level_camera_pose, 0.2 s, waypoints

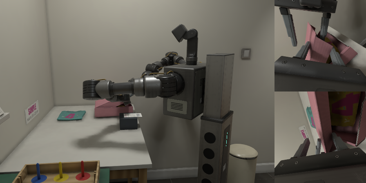R -97 366 1657, -83 54 -12, 54 84 8, 71. L -91 397 1630, -3 30 95, 43 86 -26, 62. Base. Camera 534, 0 21 98, 100 0 0
R476591664417554488554584508071 L477599658497530595543586474062 B500500500

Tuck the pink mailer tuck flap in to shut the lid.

R474591664415551488551586508070 L478600658498531595543586473060
